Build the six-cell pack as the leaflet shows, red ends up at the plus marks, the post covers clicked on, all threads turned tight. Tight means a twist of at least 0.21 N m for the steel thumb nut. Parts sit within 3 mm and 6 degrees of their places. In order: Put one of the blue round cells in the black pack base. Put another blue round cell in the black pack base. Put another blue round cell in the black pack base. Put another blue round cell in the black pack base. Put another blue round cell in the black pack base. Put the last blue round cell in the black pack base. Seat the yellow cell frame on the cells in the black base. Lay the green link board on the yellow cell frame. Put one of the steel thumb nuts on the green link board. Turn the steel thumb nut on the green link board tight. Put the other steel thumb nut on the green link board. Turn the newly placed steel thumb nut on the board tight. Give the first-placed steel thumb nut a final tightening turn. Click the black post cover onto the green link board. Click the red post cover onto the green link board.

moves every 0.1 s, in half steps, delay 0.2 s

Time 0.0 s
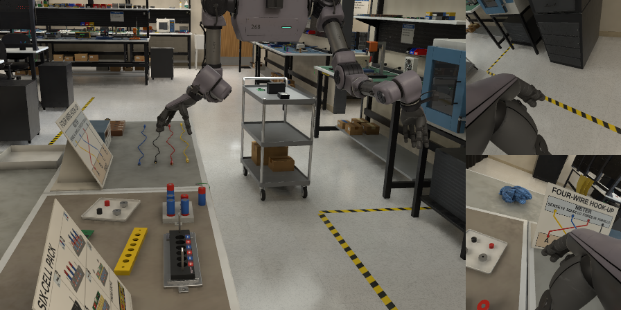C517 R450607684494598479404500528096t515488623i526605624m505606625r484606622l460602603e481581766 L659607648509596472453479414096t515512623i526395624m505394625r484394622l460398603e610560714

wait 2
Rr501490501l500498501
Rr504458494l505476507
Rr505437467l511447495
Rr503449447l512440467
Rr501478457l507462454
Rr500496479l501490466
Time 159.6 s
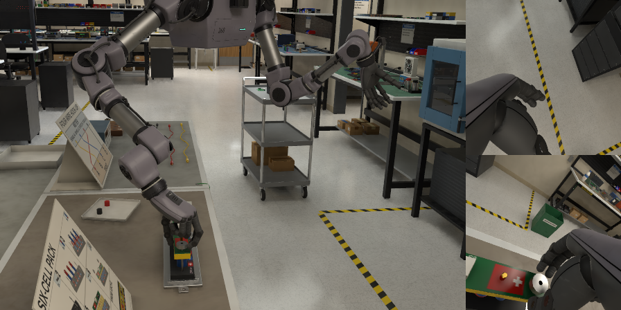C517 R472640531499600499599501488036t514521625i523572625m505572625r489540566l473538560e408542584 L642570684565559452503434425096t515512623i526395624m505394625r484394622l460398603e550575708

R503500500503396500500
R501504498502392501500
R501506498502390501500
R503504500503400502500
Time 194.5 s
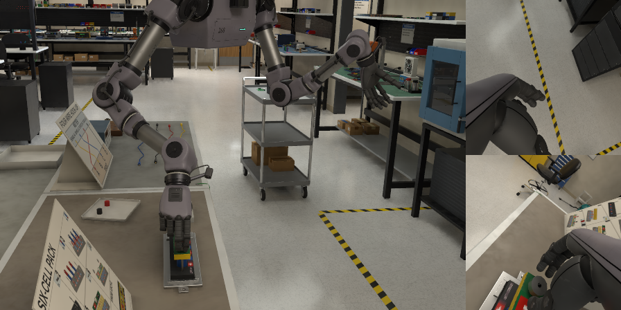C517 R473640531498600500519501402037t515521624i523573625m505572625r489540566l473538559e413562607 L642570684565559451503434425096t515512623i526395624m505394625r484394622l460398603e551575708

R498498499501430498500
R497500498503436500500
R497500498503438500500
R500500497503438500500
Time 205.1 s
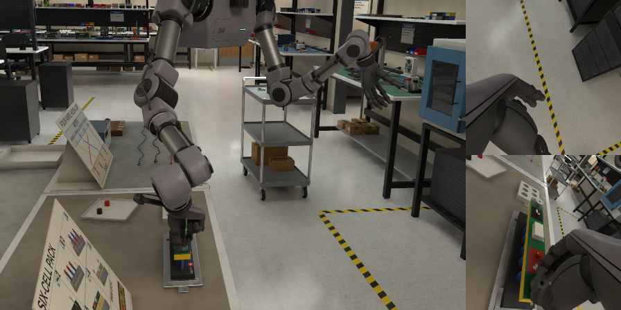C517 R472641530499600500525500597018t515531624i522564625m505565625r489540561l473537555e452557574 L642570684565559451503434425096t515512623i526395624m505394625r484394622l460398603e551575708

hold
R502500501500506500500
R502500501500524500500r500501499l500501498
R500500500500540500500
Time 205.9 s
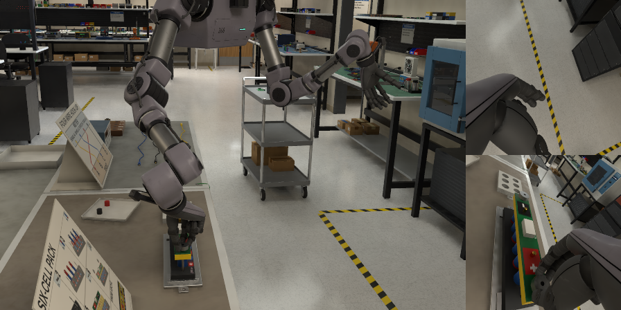C517 R472641530499600500549500587018t513531624i522563625m505565625r488542557l472539551e444556575 L642570684565559451503434425096t515512623i526395624m505394625r484394622l460398603e551575708

R501498498498552499500
R501498498498548499500
R502500497498544499500
R501500496500542500500t509537482m500480490
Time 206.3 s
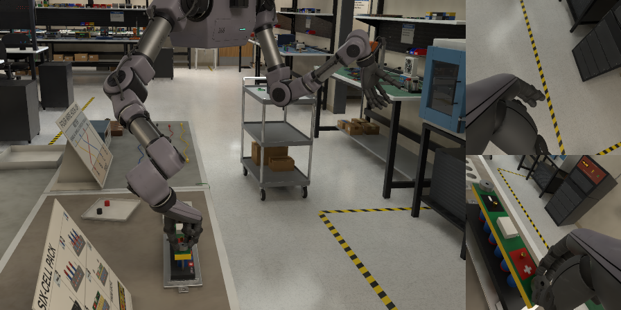C517 R472641531499600500580500560018t513531624i522563625m505565625r488543556l472540551e430553577 L642570684565559451503434425096t515512623i526395624m505394625r484394622l460398603e551575708

R501498496500540500500
R501498496498534499500
R500500497498518499500
hold
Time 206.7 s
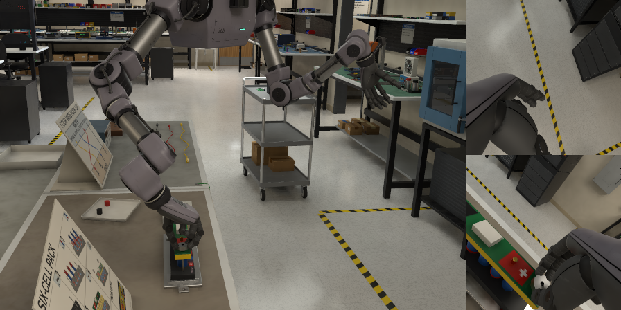C517 R472641531499600501595500532018t514531624i522563625m505565625r488543556l472540551e420549580 L642570684565559451503434425096t515512623i526395624m505394625r484394622l460398603e551575708

hold
R501498496498508499500
R501498496499518502500
R501500496499522502500
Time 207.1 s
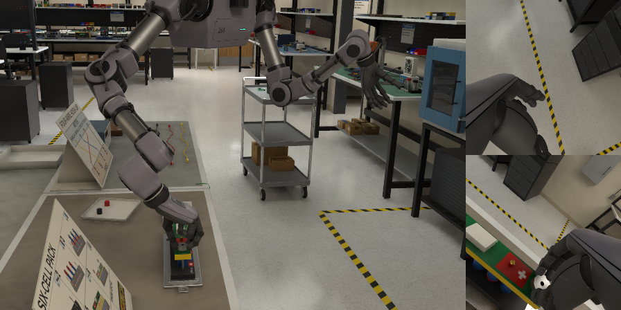C517 R472641531500600501597500525018t514531624i522563625m505565625r488543556l472540551e418548580 L642570684565559451503434425096t515512623i526395624m505394625r484394622l460398603e551575708

R499500494498524499500
R498498496498526499500
R499498494499524502500
R499500494499514502500
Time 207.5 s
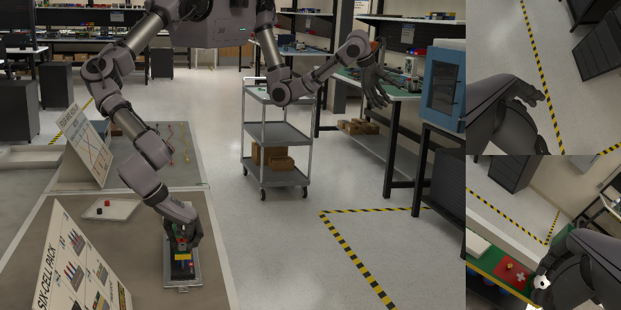C517 R472641531500600501600500510018t514531624i522563625m505565625r488543556l472540551e414546581 L642570684565559451503434425096t515512623i526395624m505394625r484394622l460398603e551575708

hold
hold
R499500494498510499500
R499500494497518500500
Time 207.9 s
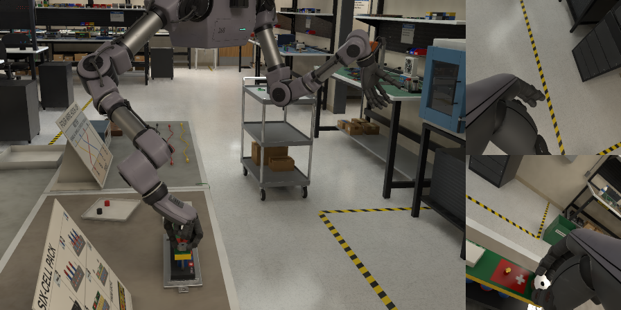C517 R472641531500600501600500499018t513531624i522563625m505565625r488543556l472540551e412545582 L642570684565559451503434425096t515512623i526395624m505394625r484394622l460398603e551575708

R497500493499524502500
R497500493499524502500
R497500493499516502500
Rt510537482m500479490
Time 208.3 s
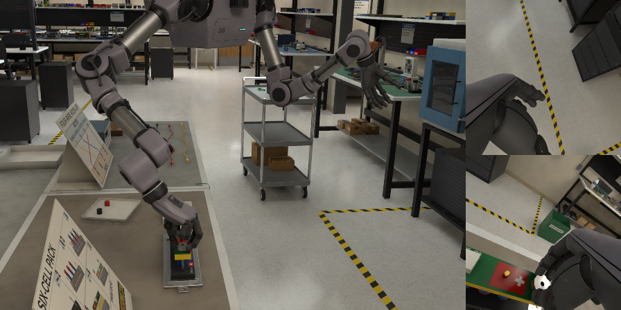C517 R472641531500600501599500487018t513531624i522563625m505565625r488543556l472540551e410544584 L642570685565559451503434425096t515512623i526395624m505394625r484394622l460398603e551575708

hold
hold
R497500493497508500500
R497500493497518500500
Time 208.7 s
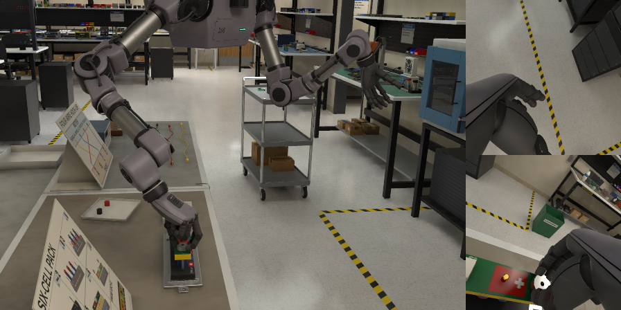C517 R472641531500600501598500481018t514531624i522563625m505565625r488543556l472540551e409544585 L642570684565559452503434425096t515512623i526395624m505394625r484394622l460398603e551575708

R496500495499522502500
R497500493499522502500
R497500493499514502500
hold
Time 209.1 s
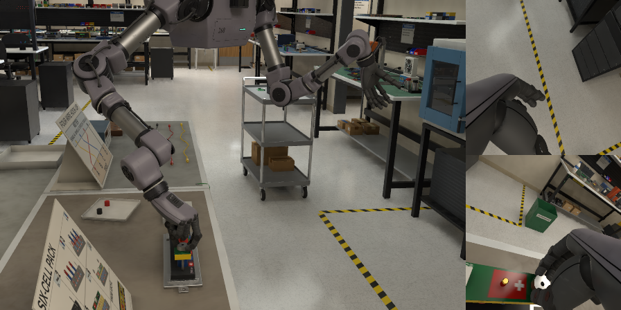C517 R473641531500600501595500469018t514531624i522562625m505565625r488543556l472540551e408545587 L642570684565559451503434425096t515512623i526395624m505394625r484394622l460398603e551575708

hold
hold
R496500492499508502500
R495500494499514502500
R495500494499518502500
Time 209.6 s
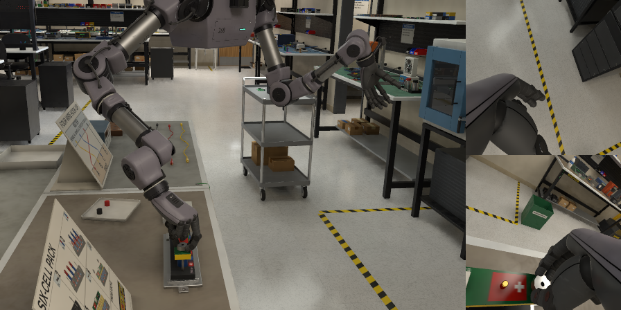C517 R473641531500600501594500466018t514531624i522562625m505565625r488543556l472540551e407545588 L642570684565559452503434425096t515512623i526395624m505394625r484394622l460398603e551575708

R496500492499518502500
hold
hold
hold
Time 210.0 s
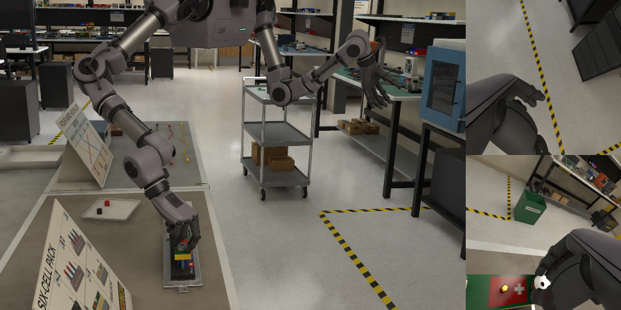C517 R473641531500600501590500456018t514531624i522562625m505565625r488543556l472540551e407547591 L642570685565559451503434425096t515512623i526395624m505394625r484394622l460398603e551575708

R495500494499508502500
R495500494499516502500
R495500494499518502500
R495500494499518502500
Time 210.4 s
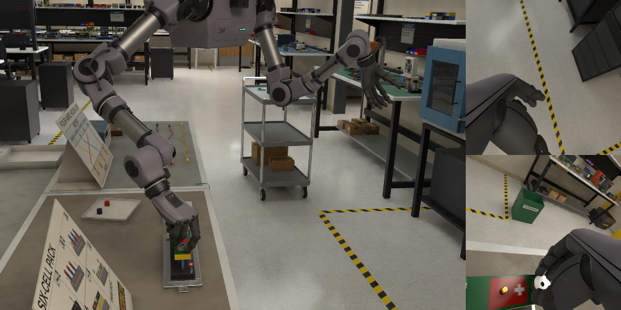C517 R473641531500600501588500453018t514531624i522562625m505565625r488543556l472540551e406547591 L642570684565559451503434425096t515512623i526395624m505394625r484394622l460398603e551575708

hold
hold
hold
R495500494498502503500t506520493i499491497m500489495
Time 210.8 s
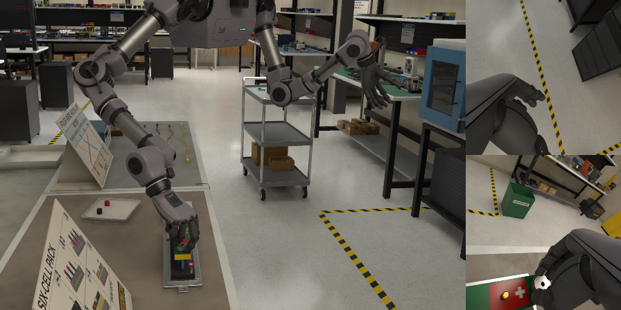C517 R473641531501600501583500444018t513531624i522562625m505566625r488543556l472540551e406549594 L642570684565559451503434425096t515512623i526395624m505394625r484394622l460398603e551575708

Rt501500500i500499500m500499500
Rt500499500i500501500m500501500
hold
Rt500501500i500501500m500501500
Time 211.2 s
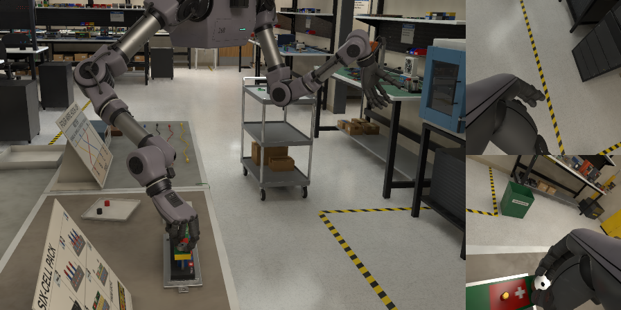C517 R473641531500600500583500444020t513530624i522563625m505566625r488543556l472540551e406549595 L642570685565559452503434425096t515512623i526395624m505394625r484394622l460398603e551575708

R495502497t500500499m500501500
Rt500496499i500503499m500505500
Rt501490499i501508499m500508500r500498505l500499504
Rt502490500i501511499m500508500r500499505
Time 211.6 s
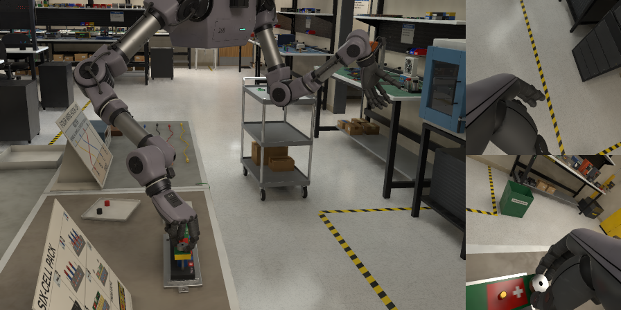C517 R472641531500600500583500444024t513528625i522566626m505567625r488543556l472540551e406549595 L642570684565559451503434425096t515512623i526395624m505394625r484394622l460398603e550575708

Rt501494500i501508500r500499505l500499504
Ri500501501m500501500r500499505l500499505
Rt500500501m500498500r500499505
R500494500m500498500l500499503
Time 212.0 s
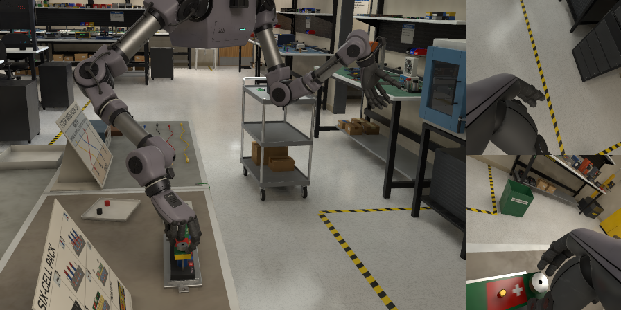C517 R472641531499600500583501444043t515519624i523576625m505576625r488541561l473539555e406549595 L642570684565559451503434425096t515512623i526395624m505394625r484394622l460398603e550575708

R500480500
R508472506500486500500l500500501
R523474516500464500500l500500501
R536482526500444500500
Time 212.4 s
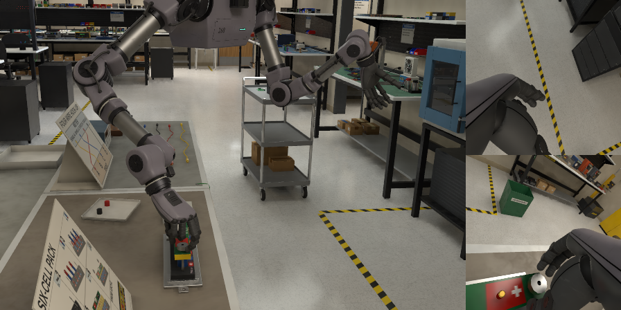C517 R472639531499600500583501444041t515519625i523575626m505574625r489540566l473538559e405548594 L642570684565559451503434425096t515512623i526395624m505394625r484394622l460398603e551575708

R544488534502430501500
R551492539503422500500
R554492541504416498500
R556492542502414497500
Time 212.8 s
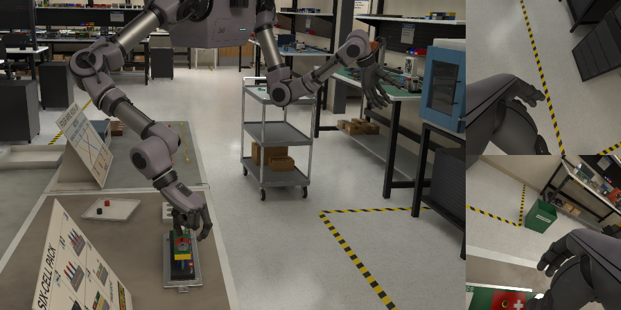C517 R479635536499600499598501478041t515519625i523575626m505574625r489540566l473538560e406543587 L642570684565559452503434425096t515512623i526395624m505394625r484394622l460398603e550575708

R556492542501412498500
R554494541503416500500
R549496538502424501500
R538496530502440501500
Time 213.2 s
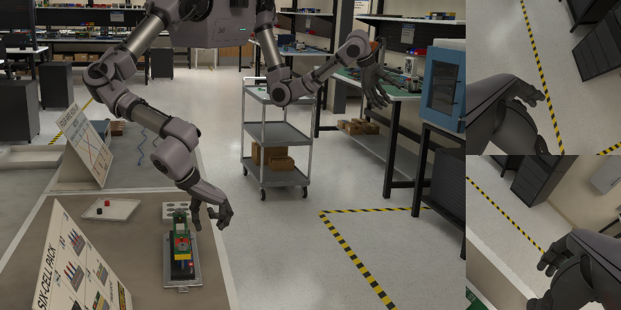C517 R490634545500600499592500540041t515519625i523575626m505574625r489540566l473538560e418551584 L642570684565559452503434425096t515512623i526395624m505394625r484394622l460398603e550575708

R526498521502460501500
R515498510502478501500
R507500505502490501500
hold
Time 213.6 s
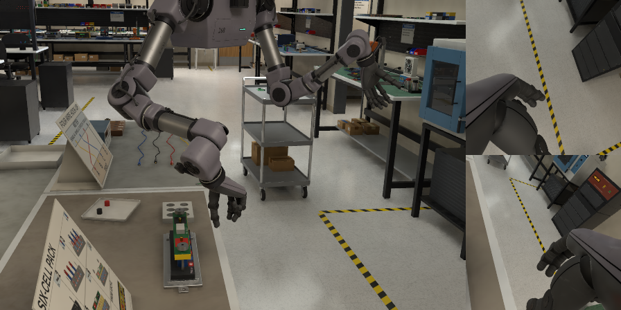C517 R499633551500600500565500576041t515519625i523575626m505574625r489540566l473538560e433562586 L642570684565558452503434425096t515512623i526395624m505394625r484394622l460398603e550575708

hold
hold
B497501497
B488504488
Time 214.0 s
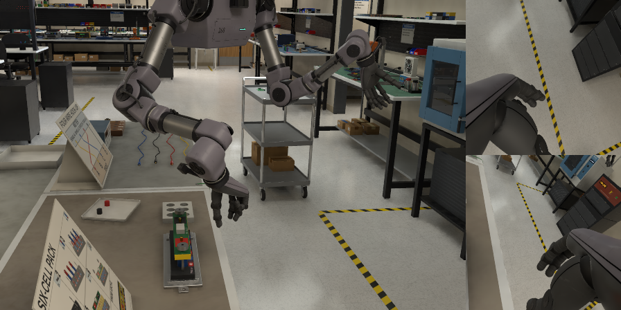C517 R499633552500600500561500579041t515519625i523575626m505574625r489540566l473538560e435563586 L642570684565559451503434425096t515512623i526395624m505394625r484394622l460398603e550575708

B474508475
B460512463
B451515455
B449516453
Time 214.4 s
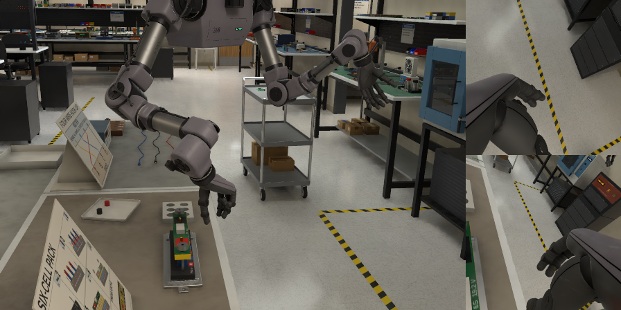C517 R488633557500600501566500576041t515519625i523575626m505574625r489540566l473538560e428563593 L637570682562559448499434425096t515512623i526395624m505394625r484394622l460398603e548575709

B454515457
B462512464
B476507476
B491503490
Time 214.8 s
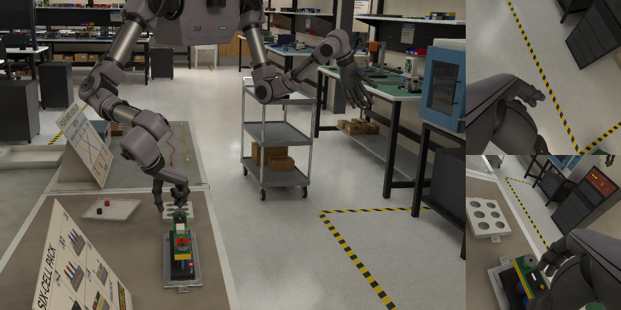C517 R456633576500600501575500566041t515519625i523575626m505574625r489540566l473538560e402563619 L621571680555559440489434425096t515512623i526395624m505394625r484394622l460398603e537575718

hold
hold
hold
hold
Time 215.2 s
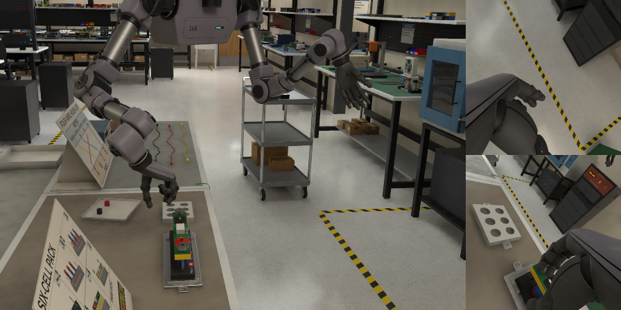C517 R451633580500600500577500564041t515519625i523575626m505574625r489540566l473538560e395563628 L619570679553558439487434426096t515512623i526395624m505394625r484394622l460398603e534575721

hold
R506500502500494500500
R511502505500484500500
R523504509500470500500
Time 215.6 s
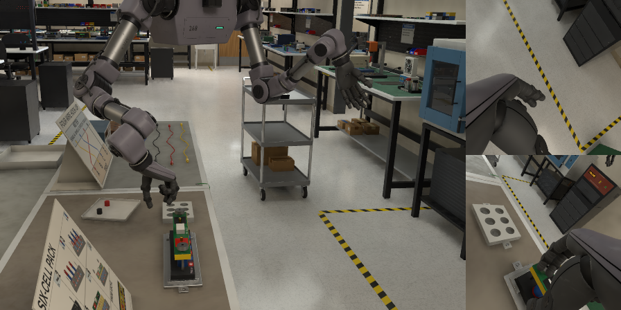C517 R451633580500600501577500564041t515519625i523575626m505574625r489540566l473538560e395563627 L619570679553559439487434426096t515512623i526395624m505394625r484394622l460398603e534575721

R531508515500456500500
R542510517500444500500
R548512519500436500500
R543518516500444500500
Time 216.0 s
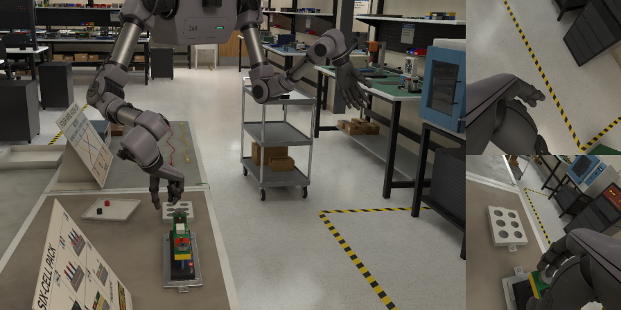C517 R456635582500600500557500582041t515519625i523575626m505574625r489540566l473538560e405567628 L619570679553559439487434426096t515512623i526395624m505394625r484394622l460398603e534575721

R532526513500458503500
R516528509500476503500
R507522505
R499512502
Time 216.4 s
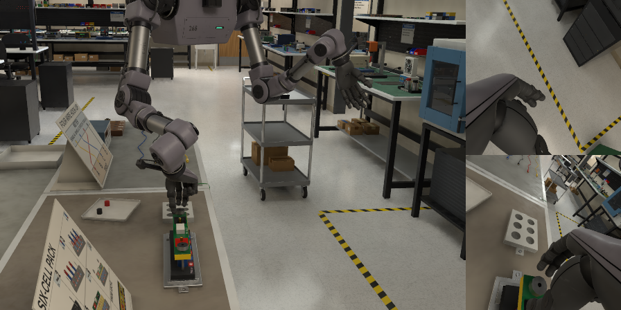C517 R464639585500600501524499597041t515519625i523575626m505574625r489540566l473538560e425572629 L619570679553559439487434426096t515512623i526395624m505394625r484394622l460398603e534575721

hold
hold
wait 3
R501502498
hold
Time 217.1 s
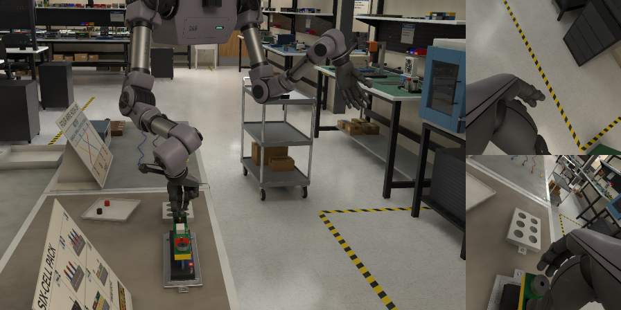C517 R464641586500600501523500597041t515519625i523575626m505574625r489540566l473538560e429573629 L619570679553559439487434426096t515512623i526395624m505394625r484394622l460398603e534575721

hold
hold
R503498500t500505500i500496500m500496500
R504498501t500506500i499494500m500495500
Rt500506500m500495500
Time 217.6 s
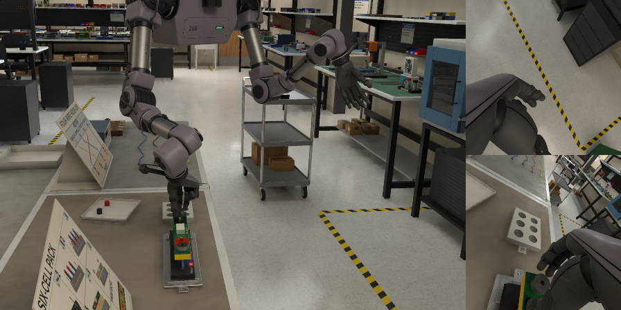C517 R465642586500600501523500597041t515519625i523575626m505574625r489540566l473538560e429572629 L619570679553559439487434426096t515512623i526395624m505394625r484394622l460398603e534575721

Rt500506500i499494500m500495500
Rt500506500i499494500m500495500
Rt500506500i499494500m500495500
Rt500506500i500499500m500495500
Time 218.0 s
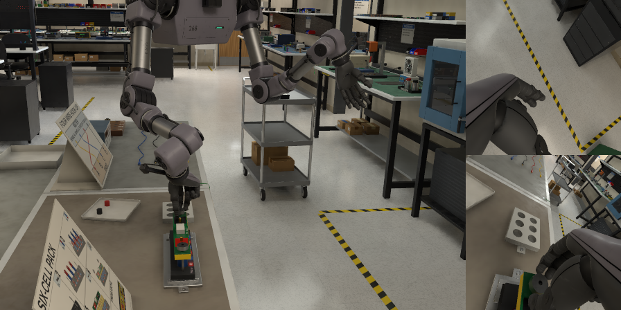C517 R465641586500600501523500597028t515525625i522568626m505568625r489540566l473538560e429572629 L619570679553559439487434426096t515512623i526395624m505394625r484394622l460398603e534575721

Rt500501499m500495500
Rt501509497i499493498m500497498
Rt503524492i499485496m500490495r500500498l500500498
Rt504531488i499482494m500487493r500500497
Rm500488495l500500497
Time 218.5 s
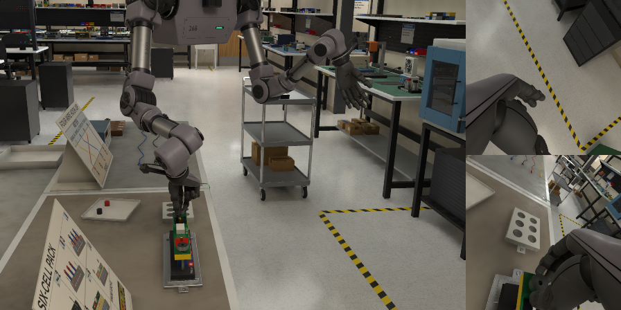C517 R465641586500600501523500597020t514529625i522565626m505563625r489540566l473538560e429572629 L619570679553559439487434426096t515512623i526395624m505394625r484394622l460398603e534575721

R500500500500508500500r500500497
R499500502500516500500r500500497l500500498
R499500502498520499500l500500498
R500500500498522499500t507532487i498482494m500486494r500501497l500500498
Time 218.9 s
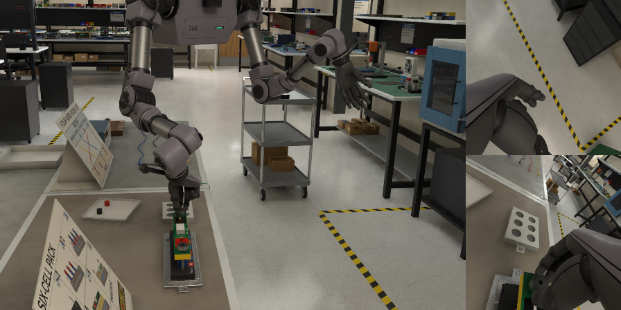C517 R465641586499600501527500596018t513530624i522564626m505563625r489540562l473538557e429572629 L619570679553559439487434426096t515512623i526395624m505394625r484394622l460398603e534575721

R500500500500522500500t508536484i498480493m500484493l500500498
R500500500500524500500t509539481i498479491m500482491r500501497l500501498
R500500500500524500500t510539481l500501498
R500500500500522500500r500501498l500501498
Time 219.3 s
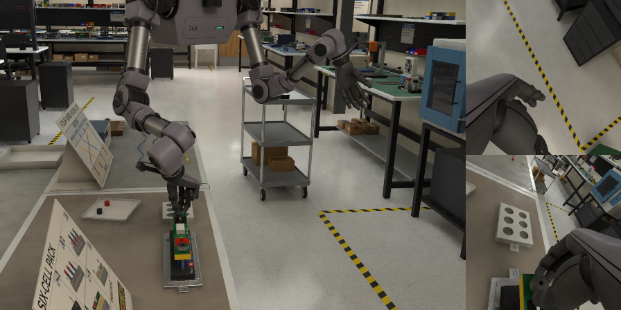C517 R465641586499600500542500591018t511531624i522563626m505563625r488541558l473538554e424573630 L619570679553559439487434426096t515512623i526395624m505394625r484394622l460398603e534575721

R501498498500514500500i498479492
hold
Rt512539481l500501499
hold
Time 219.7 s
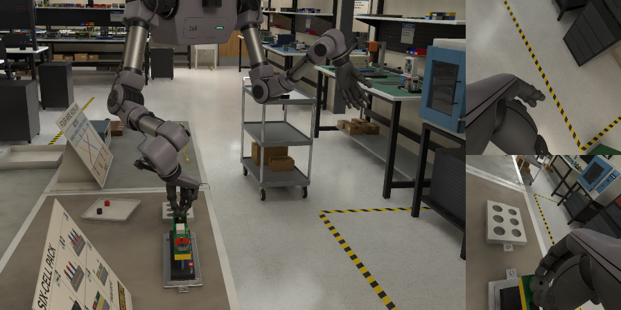C517 R465641586499600501553500585017t511531624i522563625m505563625r488542556l473539552e420572631 L619570679553559439487434426096t515512623i526395624m505394625r484394622l460398603e534575721

hold
R500500500
R500500500500506500500
R500500500500516500500
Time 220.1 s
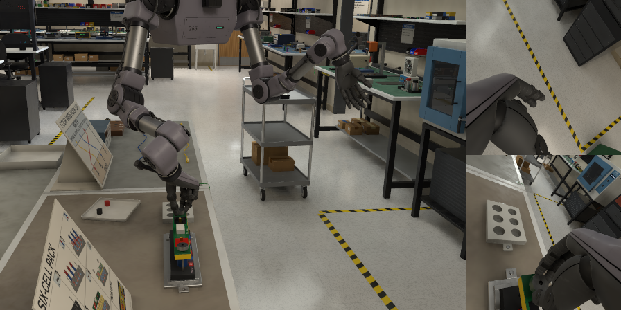C517 R465641586499600500553500585018t512531624i522564626m505563625r488542556l472540551e420572630 L619570679553559439487434426096t515512623i526395624m505394625r484394622l460398603e534575721

R500500500500524500500
R500500500500526500500
R500500500498528499500
R499500502498528499500
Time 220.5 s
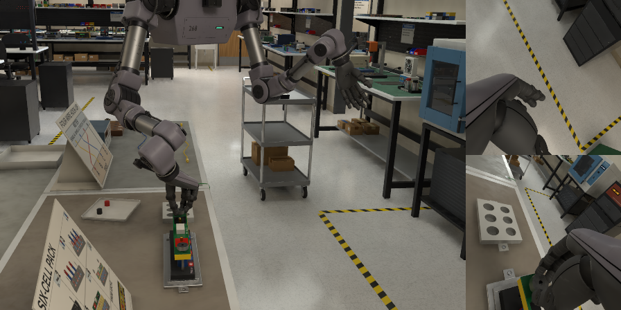C517 R465642586499600501562500578017t513531624i522564626m505563625r488542556l472540551e417572631 L619570679553559439487434426096t515512623i526395624m505394625r484394622l460398603e534575721

R500500500500526500500
R500500500501524498500t511539481
R500500500500524500500
R502500501500524500500
